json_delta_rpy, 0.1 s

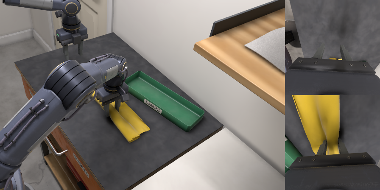R 548 -99 18, 0 0 -100, -100 7 0, 35. L 546 167 122, 0 0 -100, 100 -5 0, 50. Camera 76 -701 832, 53 50 -68, 75 -65 10

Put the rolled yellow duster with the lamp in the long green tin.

{"right": {"grip": 0.26}}
